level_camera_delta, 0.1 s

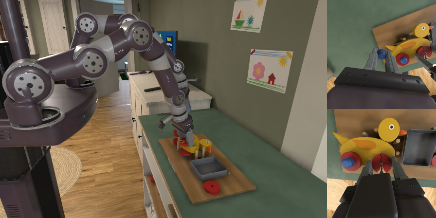R 105 447 778, 27 95 16, 50 0 -86, 55. L 125 362 950, 29 96 4, -22 11 -97, 26. Base. Camera 545, 0 36 93, 100 0 0

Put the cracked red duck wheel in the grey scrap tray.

R500497500500500500490 L500500500500500500474 B500500500
